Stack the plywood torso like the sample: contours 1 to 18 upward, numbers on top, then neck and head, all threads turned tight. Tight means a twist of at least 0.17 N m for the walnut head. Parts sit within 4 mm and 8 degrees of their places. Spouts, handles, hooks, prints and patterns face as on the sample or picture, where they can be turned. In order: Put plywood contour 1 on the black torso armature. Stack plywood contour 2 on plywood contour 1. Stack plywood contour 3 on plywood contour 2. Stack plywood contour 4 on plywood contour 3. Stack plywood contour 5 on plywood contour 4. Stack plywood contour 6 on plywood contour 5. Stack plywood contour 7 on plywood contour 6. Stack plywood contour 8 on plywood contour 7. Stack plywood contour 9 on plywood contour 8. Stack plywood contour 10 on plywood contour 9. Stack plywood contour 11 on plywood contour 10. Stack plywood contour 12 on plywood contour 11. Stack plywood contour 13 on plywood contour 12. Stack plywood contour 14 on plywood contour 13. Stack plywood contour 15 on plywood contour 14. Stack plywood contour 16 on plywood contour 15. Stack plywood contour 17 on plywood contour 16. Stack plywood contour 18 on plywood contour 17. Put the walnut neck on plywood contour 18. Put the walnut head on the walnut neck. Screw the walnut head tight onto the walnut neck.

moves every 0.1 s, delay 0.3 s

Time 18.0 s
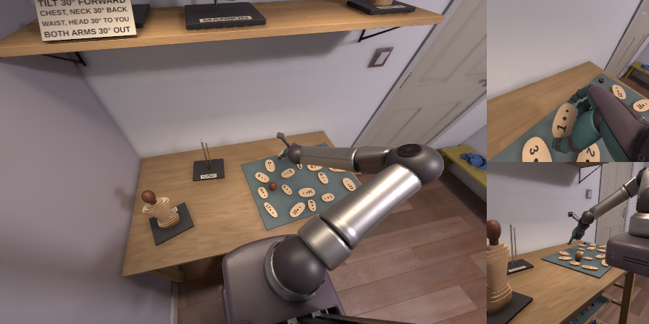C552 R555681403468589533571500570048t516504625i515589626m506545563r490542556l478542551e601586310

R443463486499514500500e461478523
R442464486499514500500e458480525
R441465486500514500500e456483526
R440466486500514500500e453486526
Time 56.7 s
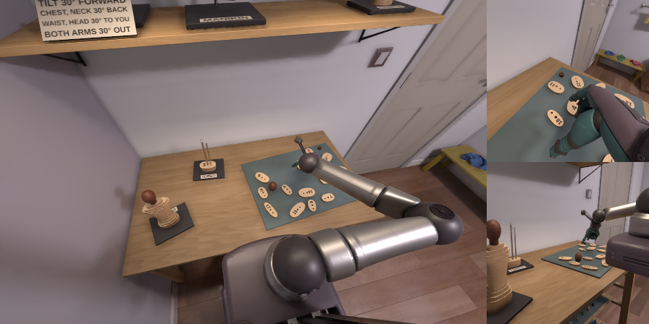C552 R584680387482589542592500539065t515492624i515601625m506543574r490540566l479539560e619613283

R520515502
R509511502500502500500
hold
hold
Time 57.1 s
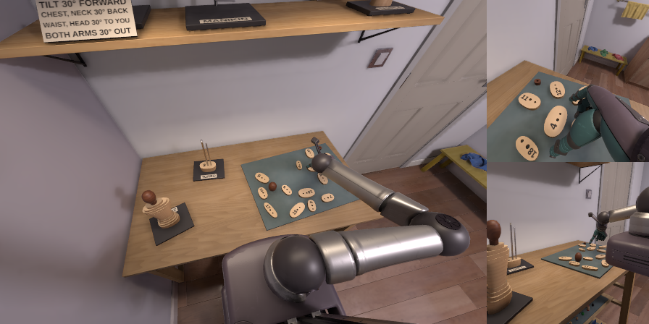C552 R600685387488589544596500527065t515492624i515601625m506543574r490540566l479539560e620616280

hold
R499500499
hold
hold
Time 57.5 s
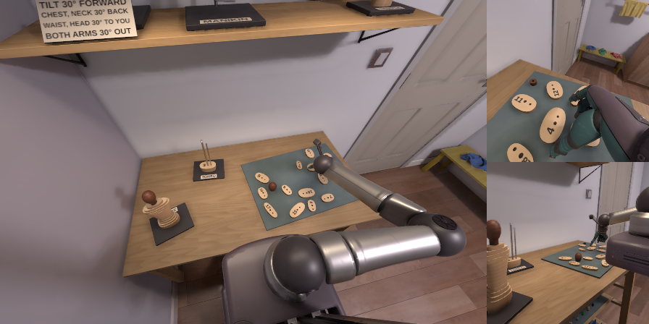C552 R602688388488589544597500526065t515492624i515601625m506543574r490540566l479539560e620617280

hold
R498506505
R496513510
R495519513e497515515
R496521513e496518516
R497519510
R498517506t500506500i500496500
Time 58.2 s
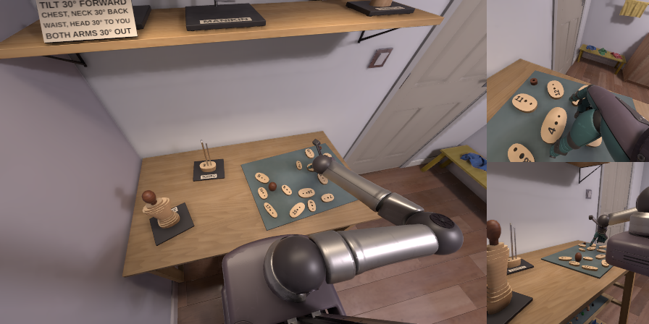C552 R601689389488589544597500526065t515492624i515601625m506543574r490540566l479539560e619618282

R498514502t500512500i500490500
R499510500i500490500
R499506500t500503500i500497500l500500499
Rt500509502i500491502m500500497r500500498l500500498
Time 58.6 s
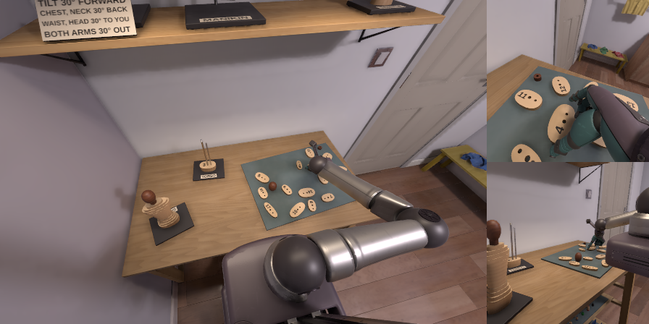C552 R601696393488589544597500526060t515496625i515598626m506543574r490540566l479539560e618623287

Rt500516502i501484502r500500497l500500497
Rt500517501m500500497
Ri501484501m500500497r500500497l501500497
R499499499t500517500m500500497r500500497
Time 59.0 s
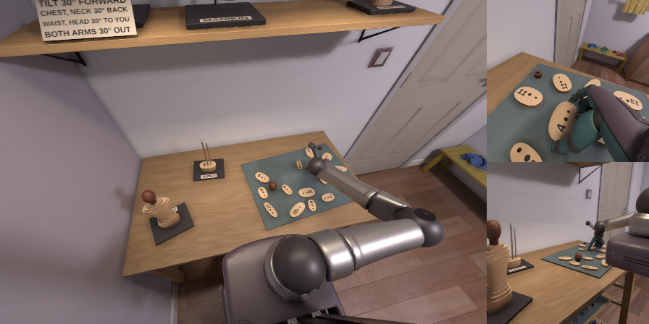C552 R600698393488589544597500526054t515499625i515594626m506543574r490540565l479539559e618624287

R499496499m500500497l501501498
R500490499m500500497r500500497l500500498
R500481499
R500475499m500500497r500501497l500500498e501487497
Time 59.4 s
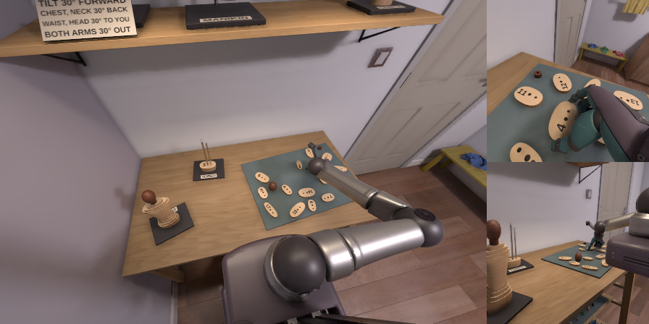C552 R600698393488589544597500526053t516500625i515593626m506544569r490540561l479539555e618624287

R499479499
hold
Rm500501498r499501499l500501499
hold
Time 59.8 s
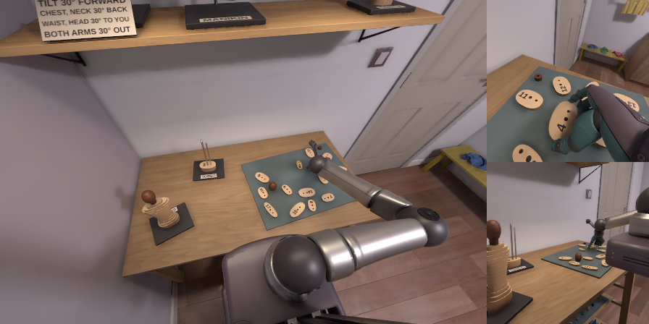C552 R600693393488589544597500526053t515501625i516593626m506544566r490540559l479540553e618621286

hold
R496491499t501516501m500501499r500501499l500501499
R490483499
R476471498e498486506
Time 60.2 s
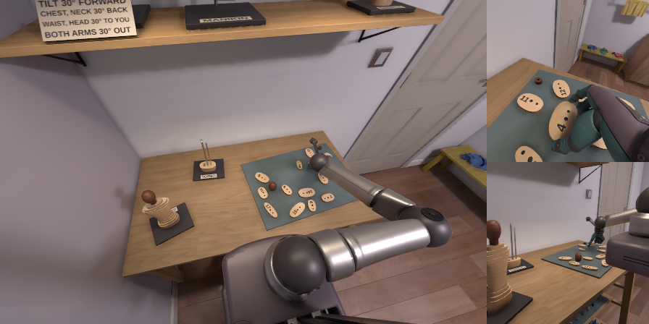C552 R600691393488589544597500526053t515501625i516593626m506544563r490541557l478541552e619619286

R462462498500501500500e495482515
R449459497e493480521
R441459496500502499500e490481529
R436464495e486483535
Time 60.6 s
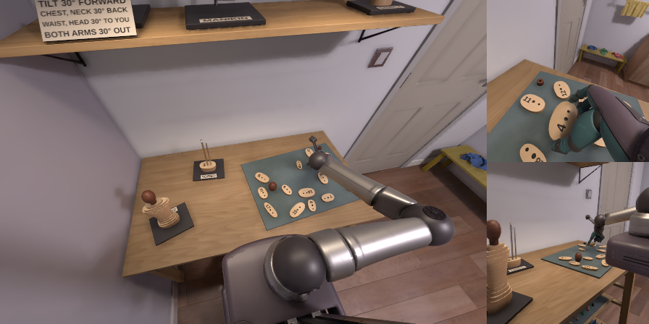C552 R598686393488589544597500526054t515500625i516593626m506545563r490542556l478542551e618617287

R433467495500502500500e483487540
R432469495500502500500e479487544
R432470495500503500500e474488548
R431471495e471489549
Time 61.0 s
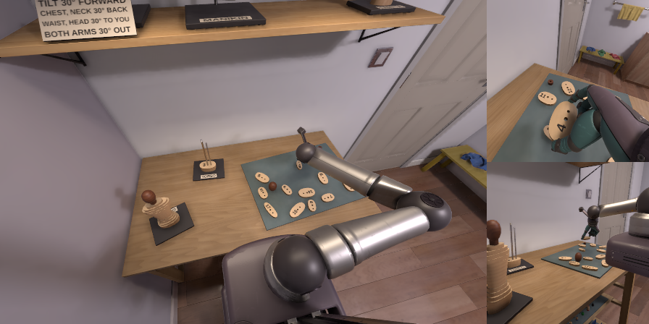C552 R581674392489589544597500524054t515500625i516593626m506545563r490542556l478542551e616611295

R431472495500503500500e465486551
R431472494e458472549
R431473494500503500500e449453546
R431473494e440439540
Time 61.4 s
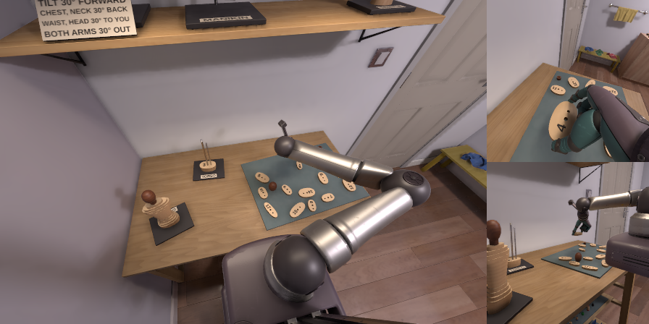C552 R559664391490589545598500521054t515500625i516593626m506545563r490542556l478542551e608607309

R431473495500503500500e433434533
R430472495500503500500e429439527
R430472495500503500500e427446521
R430473494500503500500e428455516
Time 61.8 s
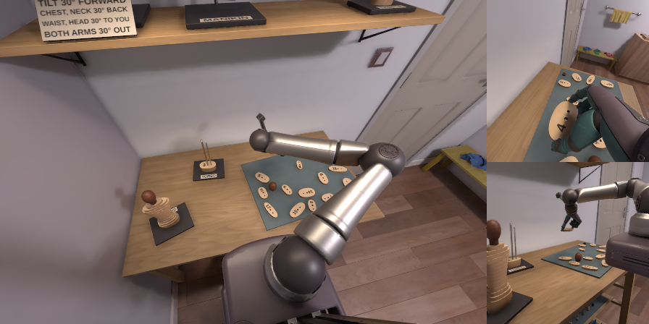C552 R538656389492589545598500519054t515500625i516593626m506545563r490542556l478542551e594595324

R431474494e428461511
R431475494500502501500e428467507
R430476495500502501500e428473504
R429479495500502501500e427478501
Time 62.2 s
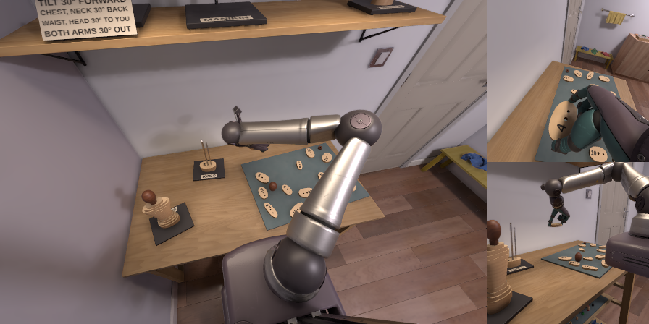C552 R516648388493589545599499515054t515500625i516593626m506545563r490542556l478542551e571576332

R429482496500502500500e429488502
R432488497t502517501i500484501r500501500e432493500
R438494498e439502502
R452498499
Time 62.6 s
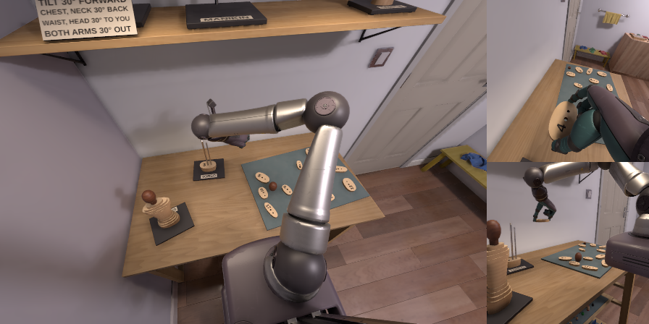C552 R493640387494589545599500513054t515500625i516593626m506545563r490542556l478542551e548567334

R467501500501500501500
R482501500
hold
hold
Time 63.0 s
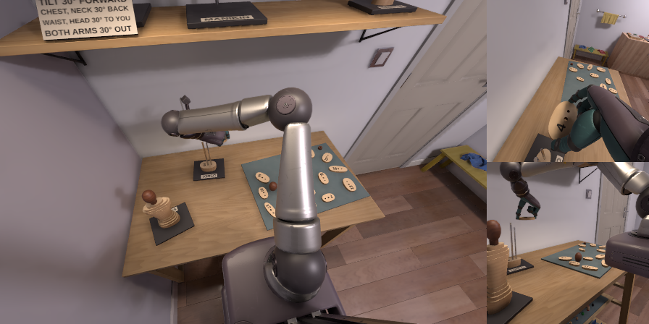C552 R472638386495589545599499512054t516501625i515593626m506545563r490543556l478542551e526567335

R500500499500500500500
hold
Rt500516501
R500499500
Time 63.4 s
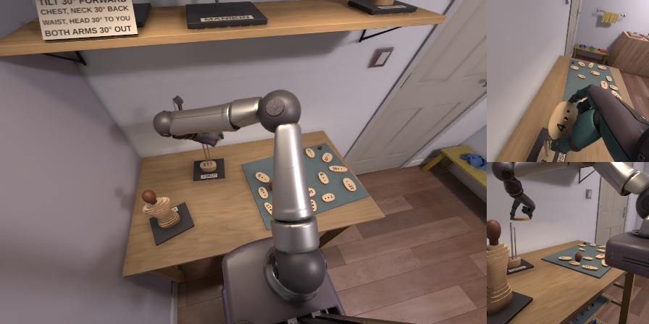C552 R468638387495589546599500511054t516501625i515593626m506545563r490543556l478542551e524567335

R495499502
R489499504500499500500e486501499
R481500506e477501497
R476501507500498500500t499516500e473504497
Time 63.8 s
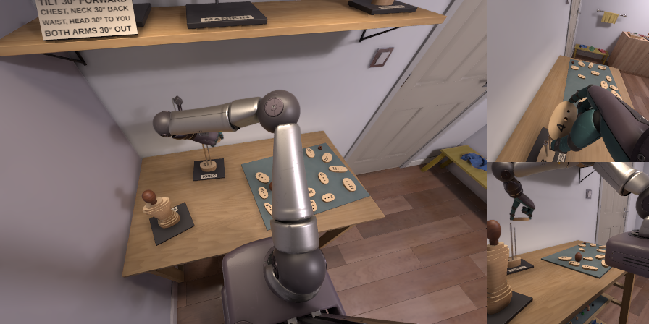C552 R468638387495589545599500511054t516501625i515593626m506545563r490543556l478542551e524568335

R475502507
R478503507
R485504505
R491505503500500501500
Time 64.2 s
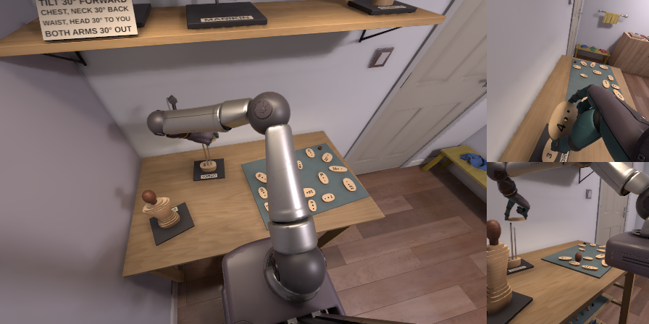C552 R461639389494589545599500513054t515501625i515593626m506545563r490543556l478542551e517569335

R496506501500500502500
R499506500500500503500
R501507500500500504500
R503508500500500504500
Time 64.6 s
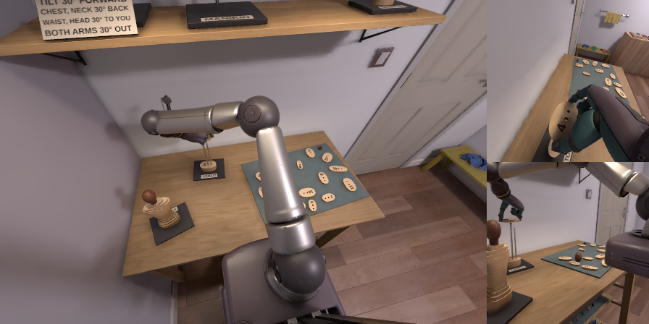C552 R456641391494589545599500513054t515501625i515593626m506545563r490543556l478542551e513572335

R503509499
R502509499
R501510499500500499500
R500510499500500496500
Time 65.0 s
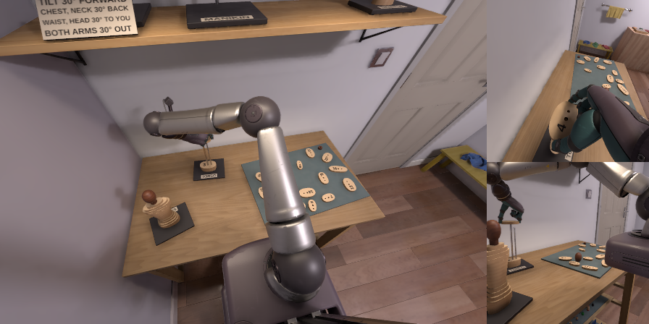C552 R456643391490589545599504513054t515501625i515593626m506545563r490543556l478542551e514572336

R499512499500500495500
R499514499
R500521498
R501530498
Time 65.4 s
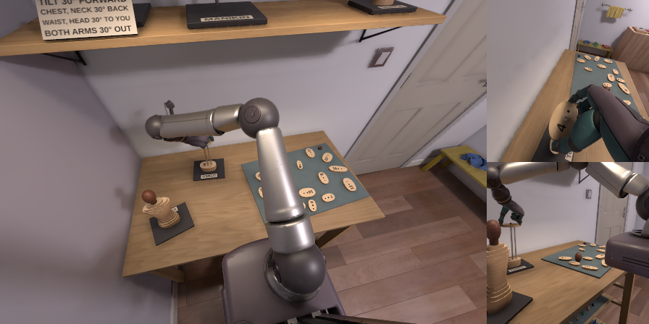C552 R456647391493589545599501513054t515501625i515593626m506545563r490543556l478542551e512574337

R501541499
R501550499
R501556499
R501558499
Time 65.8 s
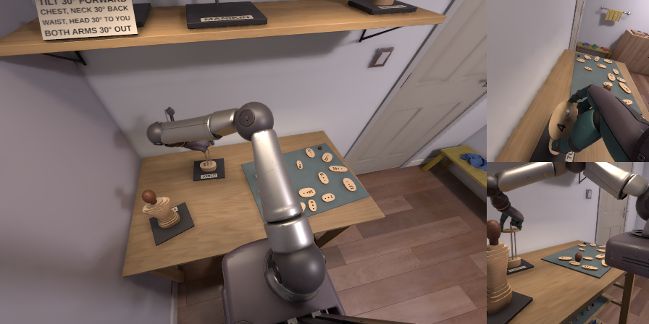C552 R456656391495589545599500513053t515501625i515593626m506545563r490543556l478542551e510579339

R501558499
R501556499
R501546498
R501534498t500512501i501487501
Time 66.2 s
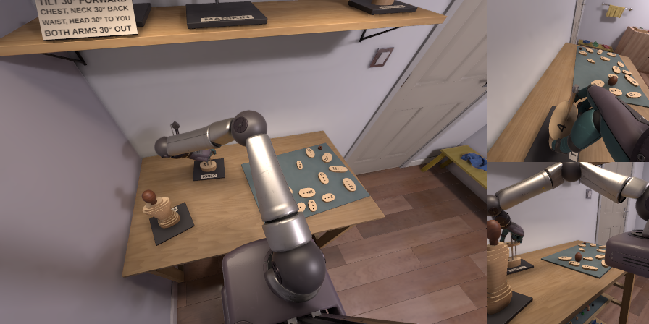C552 R456672391495589545599500513053t515501625i515594626m506545563r490543556l478542551e507586341

R501521499t500504500i500496500
R501512499t500499500i500501500
Rt500497500i500503500
Rt500495500i500504500
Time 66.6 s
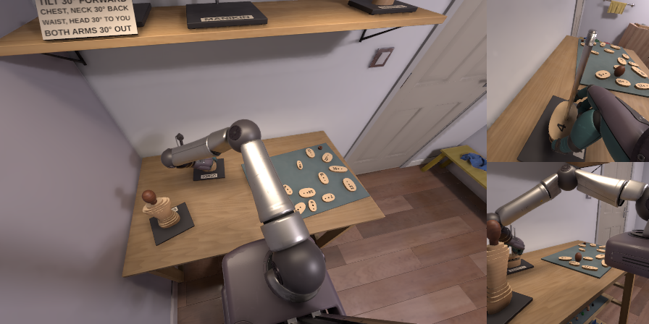C552 R456687391495589545599500513054t515501625i515594626m506545563r490543556l478542551e504596343

Rt500489498i500509498m500499505r500499502l501498502
Rm500498507r500498506l501497503
Rm500499508r500499504l500499504
Rm500500506r500499503l500499503
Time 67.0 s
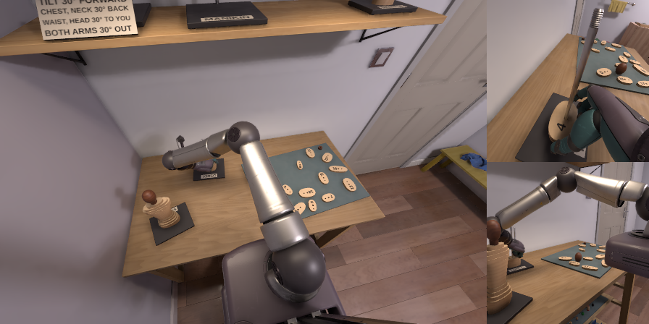C552 R456688391494589545599500513060t515496625i515598626m506545563r490543556l478542551e504597344

Rm500500505r500500502l500500502
Rl500500502
Rr500500502
Rr500500502l500500502
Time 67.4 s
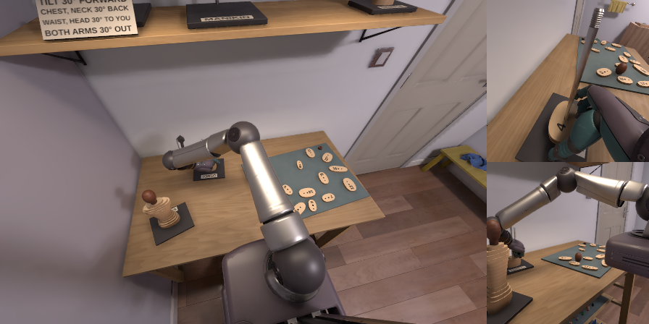C552 R456688391494589545599500513071t515488623i515605624m506544572r490541561l478539555e504597344

R502499499r500500502
Rr500500502l501500502
hold
R502499500r500499501
Rr500499501l500500501
hold
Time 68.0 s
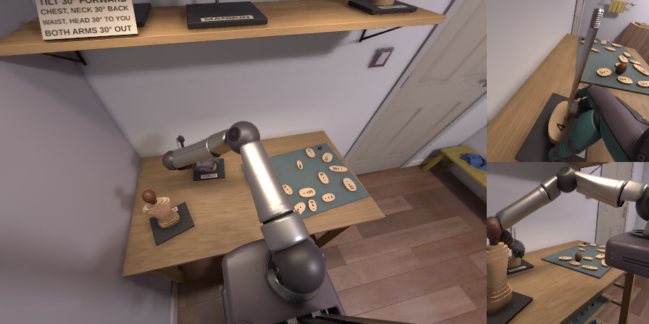C552 R456688391494589545599500513071t515488623i515605624m506544574r490541565l479539558e504597344

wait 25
R501498498t500503501i500496501
R501494493501499500500t500500501i500499500
R503489486501498500500i500501500
R511485478500495500500e515482500
R522483473500492500500i500501500
R537485473500488500500
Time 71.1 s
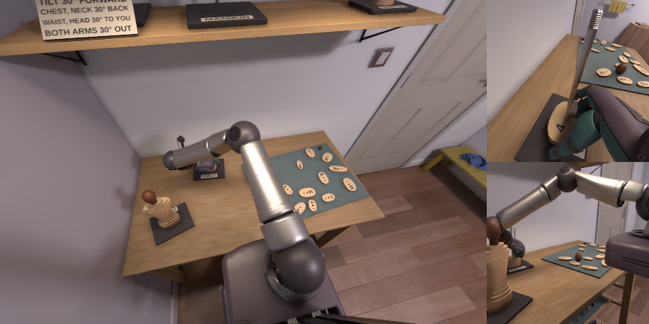C552 R457688390494589545599500513069t515489623i515602625m506544574r490540566l479539560e504596343

R551489476500485500500t500509501i500495501
R561495482500482500500t500515501i500489501
R567498486499480500500i500487501
R569501489499479500500i500487500e562469490
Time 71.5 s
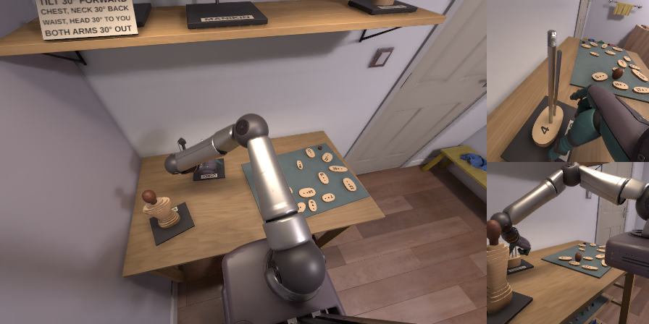C552 R462683383491589545598499521071t515488623i515605624m506544574r490540566l479539560e511588343

R570501491499478500500t500509500i500489500e564471486
R570501491499477500500t499510500i500483500e564472481
R570499491500477500500t500504498i500496500e563471475
R570497490500478500500t500501499e562472469
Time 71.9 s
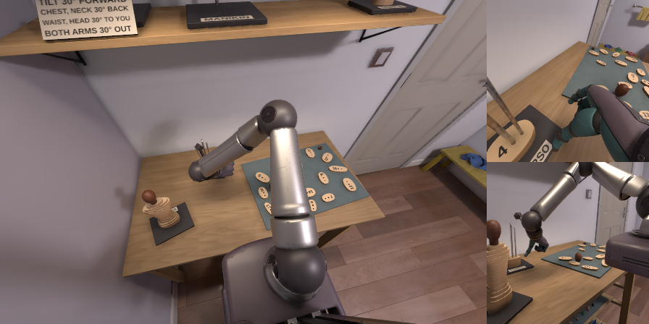C552 R484682378480589541590500544046t515505627i515589625m506544574r490540566l479539560e534575340

R569496490499479500500i500505500e562473464
R569495489499480500500e561476460
R568496488499481500500e559480457
R564500488500484500500e555488459
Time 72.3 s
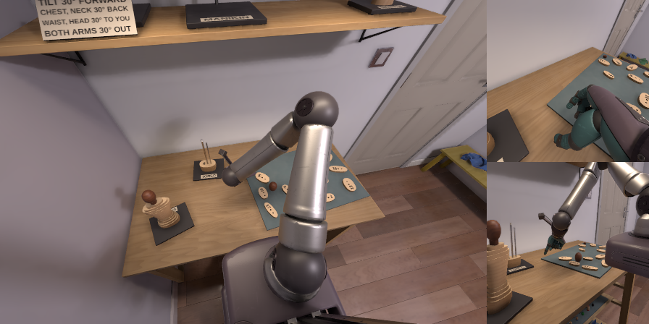C552 R505682376471589535576500565037t515511625i515582625m506544574r490540566l479539560e554565332

R557504489500488500500e549497465
R541509492
R525512496
R512513499
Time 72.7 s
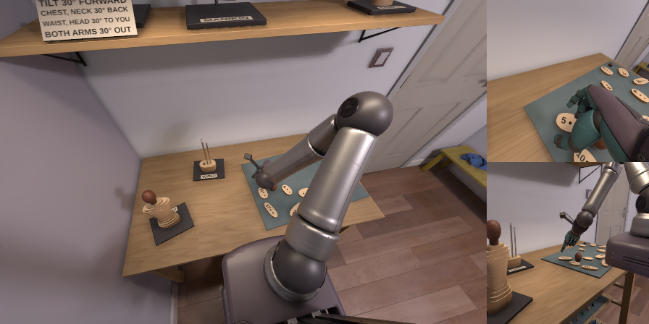C552 R523682373465589529564500577038t515510624i515583625m506544574r490540566l479539560e568561322

R504511500
hold
hold
R500500500
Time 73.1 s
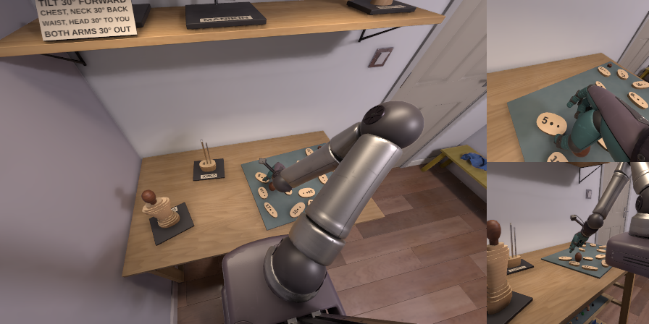C552 R534685372463589527559500581038t515510624i515583625m506544574r490540566l479539560e577563317

hold
hold
hold
hold
hold
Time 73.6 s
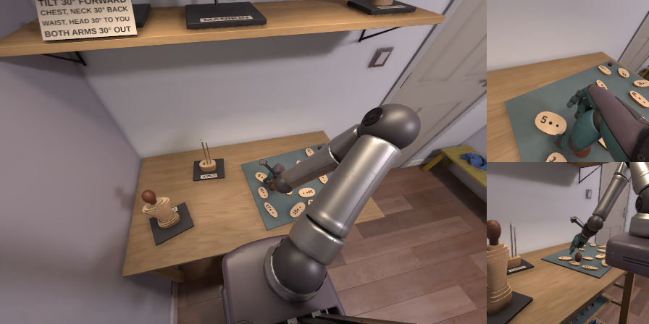C552 R534687372463589527559500581038t515510624i515583625m506544574r490540566l479539560e578565318

R499500499
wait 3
R495506502
R490514505
R487520507
R488522507
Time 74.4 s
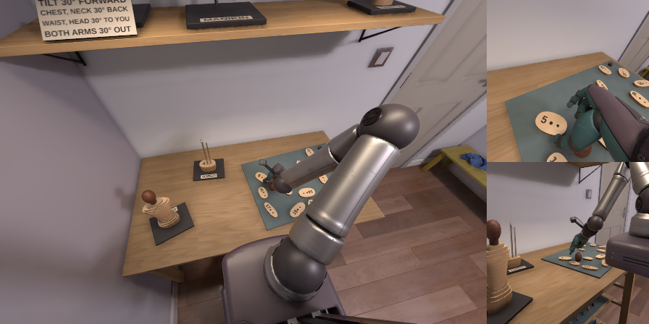C552 R534687372463589527559500581038t515510624i515583625m506544574r490540566l479539560e578565319

R491520505
R494518503t500507500i500494500
R497514501t500503500i500498500
R498510500t500508500i500493500m500500499r500500499l500500499
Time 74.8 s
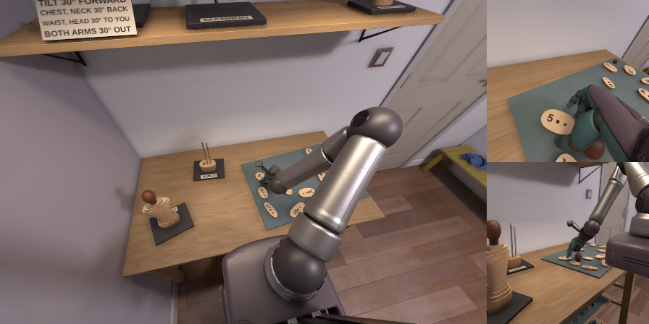C552 R530694374463589527559500581038t515510624i515583625m506544574r490540566l479539560e577573326

R500506499t500504500i500495500m500500501r499500500l501500500
hold
Rt500501500
Rt500508499i501491499m500500498r500501499l500500499
